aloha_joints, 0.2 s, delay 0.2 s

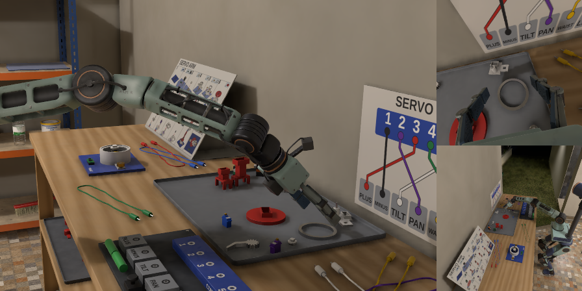R joints 23 72 -24 39 65 44 116, 819 -339 61, 69 4 -73, 5 -100 0, 106. Torso joints 288. Base. Camera 95 -1374 540, 39 88 -25, 91 -40 1
[0.394, 1.257, -0.419, 0.687, 1.128, 0.772, 2.025, 0.77, 0.288, 0.000, 0.000, 0.000]

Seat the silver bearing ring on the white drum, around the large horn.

[0.395, 1.263, -0.411, 0.693, 1.135, 0.758, 2.012, 0.77, 0.288, 0.000, 0.000, 0.000]
